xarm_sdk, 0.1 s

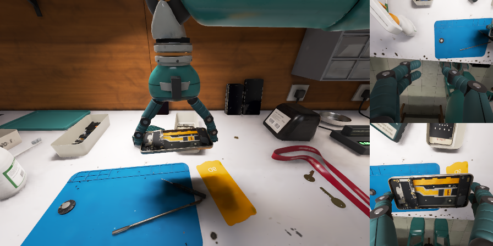R 445 14 878, 0 0 -100, 12 -99 0, 126, tips 0 -81 142, 12 80 143, -12 80 143. L 328 301 1034, 0 0 -100, 1 -100 0, 40, tips 0 29 145, 12 -28 146, -12 -28 146. Base. Head -1 29. Camera 198 -1 1047, 88 -1 -48, -1 -100 0
right.set_servo_cartesian([444.7, 13.9, 878.3, 179.7, -0.2, 6.6])
right.set_gripper_position(850)
right.move_thumb(0.0, -81.1, 142.3)
right.move_index(11.5, 79.7, 143.2)
right.move_middle(-11.5, 79.5, 143.2)
left.set_servo_cartesian([328.4, 301.3, 1033.9, 179.8, 0.0, 0.5])
left.set_gripper_position(267)
left.move_thumb(0.0, 29.0, 145.4)
left.move_index(11.5, -27.9, 146.4)
left.move_middle(-11.5, -27.7, 146.3)
base.move(0.0, 0.0, 0.0)
head.move(-0.6, 28.5)

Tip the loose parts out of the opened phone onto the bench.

right.set_servo_cartesian([444.9, 14.0, 878.4, 179.7, -0.2, 6.6])
right.move_thumb(0.0, -67.8, 147.6)
right.move_index(11.5, 69.0, 147.2)
right.move_middle(-11.5, 69.1, 147.1)
left.set_servo_cartesian([328.7, 301.2, 1034.0, 179.8, 0.0, 0.5])
left.set_gripper_position(268)
left.move_thumb(0.0, 29.4, 145.4)
left.move_index(11.5, -27.3, 146.3)
left.move_middle(-11.5, -27.8, 146.2)
base.move(2.6, -7.3, 0.0)
head.move(-0.6, 28.3)
